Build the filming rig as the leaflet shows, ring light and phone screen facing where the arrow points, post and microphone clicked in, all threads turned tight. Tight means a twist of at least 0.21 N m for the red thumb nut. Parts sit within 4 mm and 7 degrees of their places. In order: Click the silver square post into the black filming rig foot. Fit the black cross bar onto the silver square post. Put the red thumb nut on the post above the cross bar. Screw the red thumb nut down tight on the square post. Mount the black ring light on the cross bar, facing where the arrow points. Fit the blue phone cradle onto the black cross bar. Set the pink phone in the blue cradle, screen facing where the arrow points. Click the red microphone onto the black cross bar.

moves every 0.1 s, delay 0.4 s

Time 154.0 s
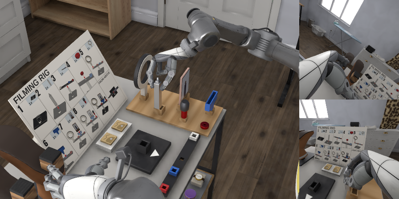C541 R507729526475583450411500545015t516535634i525566635m506566635r489546561e602725582 L460686406486543589597487522104t509510633i525388635m506387635r489387631e543704304

R491501462500501500500t501519494i499491497
R492502467500501500500t501519494
R493504473t501519494
R495505479t501519494e498509495
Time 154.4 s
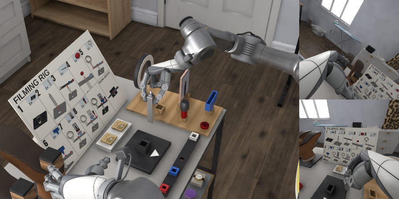C541 R501728507474583451412500547015t516535634i525566635m506566635r489546560e585725573 L460686406486543589597487522104t509510633i525388635m506387635r489387631e543704304

R497506485t501519494
R498507490t501519494
Rt501519494
Rt500519494
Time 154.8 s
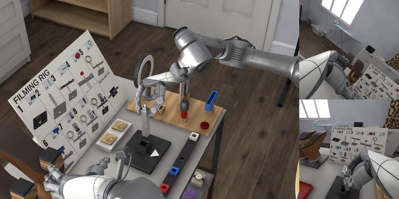C541 R497729494474583451412501548015t516535634i525566635m506566635r489546560e576726566 L460686406486543589597487522104t509510633i525388635m506387635r489387631e543703304

Rt500519494
R501500498500501500500t500519494
Rt500519494
Rt500519494
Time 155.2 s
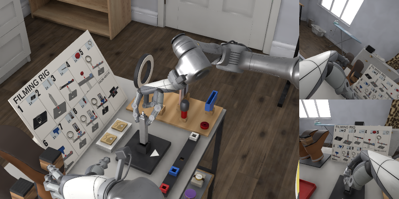C541 R496731491474583451412500548015t516535634i525566635m506566635r489546560e575727564 L460686406486543589597487521104t509510633i525388635m506387635r489387631e543703304

R500501499t500519494
R501503499501499501500t500519494
R501504500501499502500t500519494
R501505499t500519494
R501506499t500519494
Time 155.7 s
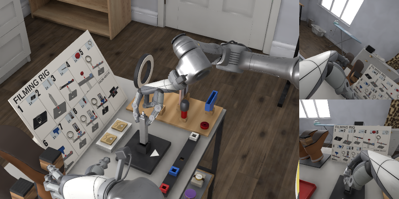C541 R496731490473583451413500549015t516535634i525566635m506566635r489546560e575727564 L460686406486543589597487521104t509510633i525388635m506387635r489387631e543703304

R500506499t500519494
R500506499t500519494
R500506498t500519494
R501505498t500519494
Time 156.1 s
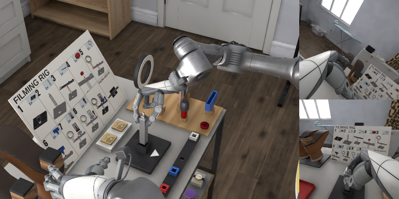C541 R496733491472583451412498548015t516535634i525566635m506566635r489546560e576729565 L460686406486543589597487521104t509510633i525388635m506387635r489387631e543703304

R501505499t500519494
R500505499t500519494
R500505498t500519494
R500506498t500519493
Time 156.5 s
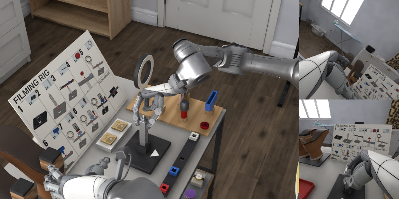C541 R496736491472583451412499548015t516535634i525566635m506566635r489546560e577730565 L460686406486543589597487521104t509510633i525388635m506387635r489387631e543703304

R501506499t500519493
R501506499t500519494
R500506499t500519494
R500505498t500519494
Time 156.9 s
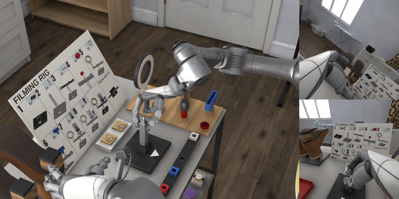C541 R496738491472583451412498548015t516535634i525566635m506566635r489546560e578731565 L460686406486543589597487521104t509510633i525388635m506387635r489387631e543703304

R501503498t500519494m500491496
Rt499519494
Rt499519494
Rt499519494
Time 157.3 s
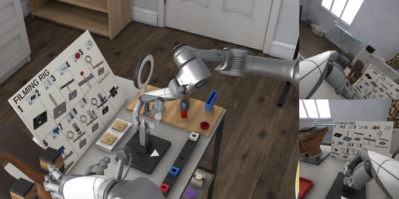C541 R496740491472583451412499548015t516535634i525566635m506566635r489546560e579733565 L460686406486543589597487521104t509510633i525388635m506387635r489387631e543703304

Rt500523492i498489496m499489495
R500504499501499500500t502532487i497484494m499484493
R500507499501498500500t502533485m499484492
R500509499t502533485i498483493m499483492
R500511499t502533485i498482493
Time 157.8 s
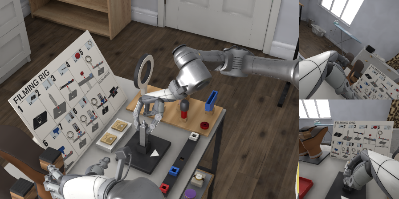C541 R496741491472583451412499548015t516535634i525566635m507566635r489546560e579733565 L460686406486543589597487521104t509510633i525388635m506387635r489387631e543703304

R500512498500500499500t502533486
R500512499t504533486
R500513499t504533486
R500512498t504533486
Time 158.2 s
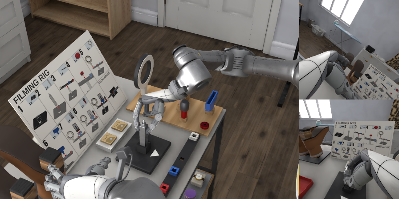C541 R496741491472583451411498546014t516536633i526566635m508566635r489546560e580733565 L461686405486543589597488521104t509510633i525388635m506387635r489387631e543703304

R500508498t504533486
R500504498t504533486e510505505
R500500498t504533486
R500497498t504533485i496483494
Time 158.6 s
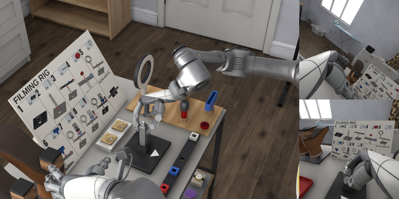C541 R496741491472582451411498546014t516536634i527566635m508566635r489546560e580733565 L461686405486543589597488521104t509510633i525388635m506387635r489387631e543704304

Rt504534485
R501497498t504534485
Rt504534485
Rt504534485
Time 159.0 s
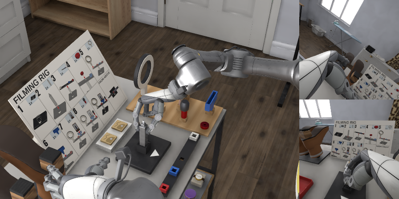C541 R496741491473583451411499546014t516535634i526565635m508565635r489546560e579733565 L460687406486543589597487521104t509510633i525388635m506387635r489387631e543704304

R501499498t504534485
Rt504534485
Rt504534485
Rt504534485
Rt503529488i498485494m498485493
Rt501513496i499494498m499494497
R501500498t500499500i500501500m501500500
Rm501501500
Rt500499500
Ri500500499m500500499
Rt500498500i500502500m500501500
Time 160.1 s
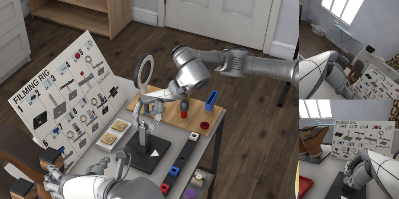C541 R496741491473583451411498546015t516535634i525566636m507566636r489546560e579733565 L460686406486543589597487521104t509510633i525388635m506387635r489387631e543703304

Rt499494500i500506500m500506500r500499502
Rt499492500i500509500m499510499r500499506
Rt499494500i500506500m499507499r500499506
Ri500502500m499503500r500499506
Rm500499500r500499505
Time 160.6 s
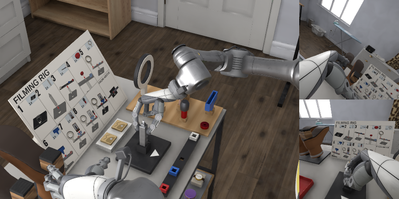C541 R496741490473583451411498546021t516533634i525569636m508569636r489546560e579733565 L460686406486543589597487522104t509510633i525388635m506387635r489387631e543703304

Rr500499505
Rr500499503
hold
hold
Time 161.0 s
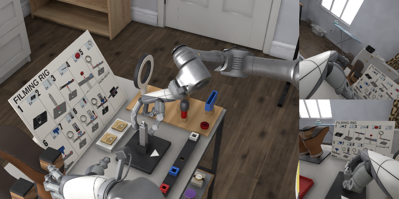C541 R496741490473583451411498546035t514526634i525576636m507577635r489545567e579733565 L460686406486543589597487522104t509510633i525388635m506387635r489387631e543703304

R502490503501500500500
R504479506502500499500t500498500i500502500m500502500
R506471508504500497500t499495500i500505500m500505500
R509466508507500496500t499496500
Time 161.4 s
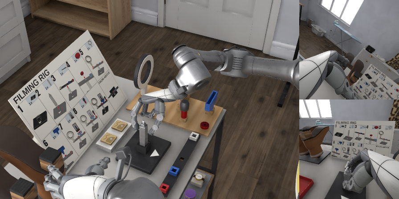C541 R496741491473583451411498546034t514525634i525576636m507576635r489544571e579733565 L460686406486543589597487521104t509510633i525388635m506387635r489387631e543703304

R512463507509500495500e498467510
R516465504510499495500
R519474499510499495500
R522485492509500495500
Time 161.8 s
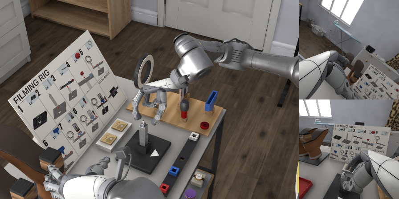C541 R499729495476587456411498546042t514522634i525580636m507580635r489543571e576722567 L460686406486543589597487521104t509510633i525388635m506387635r489387631e543703304

R523500484509500494500e500476504
R523513478511499493500e498470501
R522524473512499493500e495468498
R521533471513500492500e490466491 Le491495505
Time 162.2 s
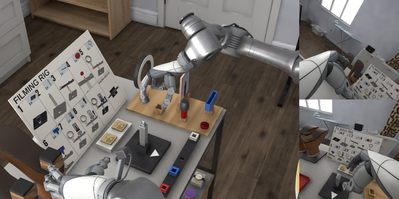C541 R507718496482593469411498546043t514521634i525581636m507581635r489543571e571708567 L460686406486543589597487521104t509510633i525388635m506387635r489387631e543703304

R518536472513500492500e487468485
R514535476512499493500e488470483
R512533480510499494500e490475483
R510531483509500495500e491480484
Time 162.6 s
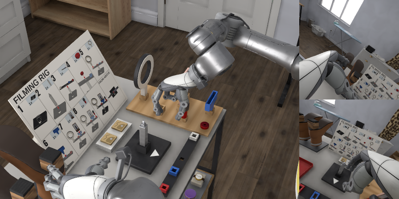C541 R517728486492599486411499545043t514521634i525581636m507581635r489543571e564693560 L461686406486543589597488522104t509510633i525388635m506387635r489387631e543704304

R506526488507500496500e495486490
R504522491505500497500e498491495
R503517494503500498500e501497501
R502512496502500499500
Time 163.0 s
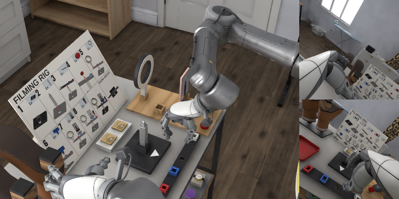C541 R523742478500600502411499545043t514521634i525581636m507581635r489543571e554682546 L460686406486543589597487521104t509510633i525388635m506387635r489387631e543703304

R501507498
hold
hold
hold
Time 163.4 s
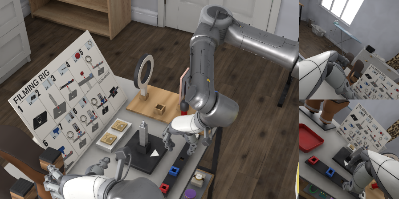C541 R524750476504600508411500545043t514521634i525581636m507581635r489543571e551680540 L460686406486543589597487521104t509510633i525388635m506387635r489387631e543703304

R500507498
R500514499501499499500
R501518500
R501520499
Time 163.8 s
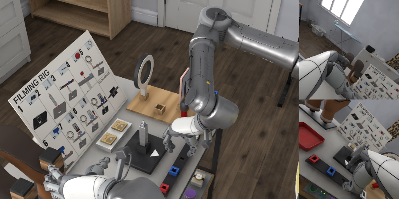C541 R524751476504600508411500545043t514521634i525581636m507581635r489543571e551680540 L460686406486543589597487521104t509510633i525388635m506387635r489387631e543703304

R501518499
R501515500t500503500i500498500m500499500
R501512500t501506500i500494500m500495500
R501509499
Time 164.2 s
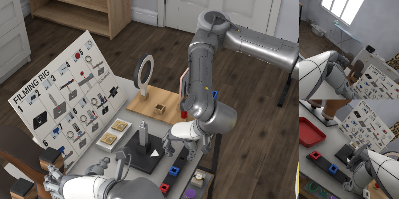C541 R525758476505600508410501544043t514521634i525581636m507581635r489543571e550685540 L460686406486543589597487521104t509510633i525388635m506387635r489387631e543703304

Rt501505500i500494500m500495500
Rt501504500i500494500m500495500
Ri500494500
Rt500499500i500499499m500495500
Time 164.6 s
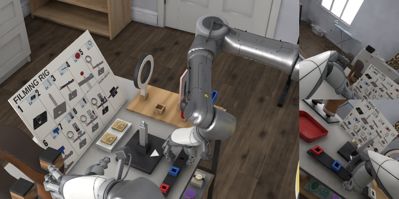C541 R525763476505600508410500544034t515526634i525576636m507577635r489543571e550688540 L460686406486543589597487521104t509510633i525388635m506387635r489387631e543703304

Rt500505499i500497499m500499500
Rt501513497i499494498m499496498r500500498
Rt502521494i499490498m499494497r500500497
Rt502521494i499489497m499492497r500500497
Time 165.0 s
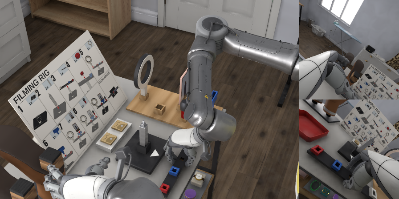C541 R525763476505600508410500544030t515526634i525572636m507572635r489543571e550688540 L460686406486543589597487521104t509510633i525388635m506387635r489387631e543703304

Rt502520494r500500497
Rt502519495m500491497r500500497
R500500499t501520495r500500497
R500495499500502500500t501520495r500501497
R500489498500505500500t502520494r500501497
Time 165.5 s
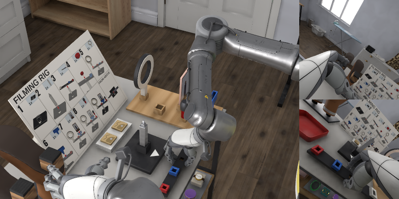C541 R525763476505600508410500544027t515529634i526572636m507572635r489544568e550688540 L460686406486543589597487521104t509510633i525388635m506387635r489387631e543703304

R499486498500509500500t502520494r500501497e504486505
R499486498500511500500t502520494i498489497r500501497e503479500
R498485497500514500500t501520494e503473499
R498484497500516500500t501520494r500501499e503473496
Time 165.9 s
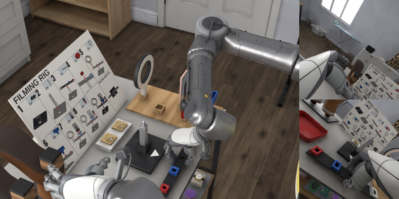C541 R525761476505600508412500548027t515529634i526572635m507572635r489544564e549687539 L460686406486543589597487521104t509510633i525388635m506387635r489387631e543703304

R497483496501517500500t501520494r500501499e503473496
R496483496501517500500t501520494e503475494
R496484495500517500500t501520494e504477495
R495485495500518500500t501520494e505477495
